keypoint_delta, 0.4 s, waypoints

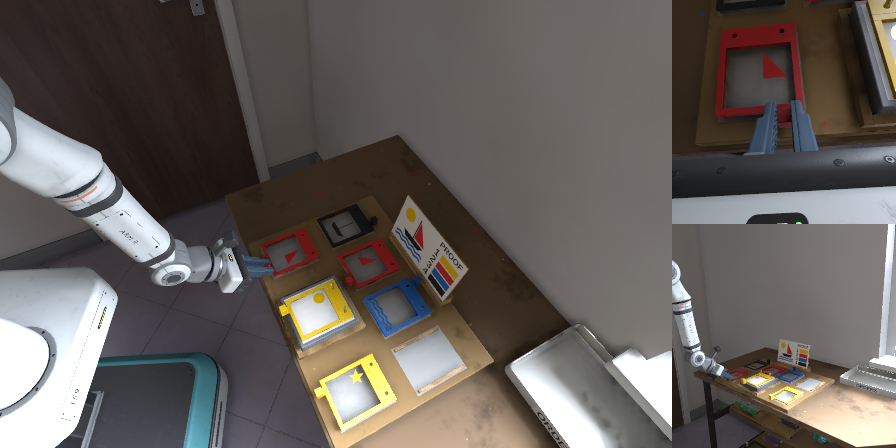R -165 741 419, 66 67 33, 45 0 -89, 13. Base. Camera 1548, 0 81 59, 100 0 0

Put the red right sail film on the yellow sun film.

R504465491505501488494500511 B500500500
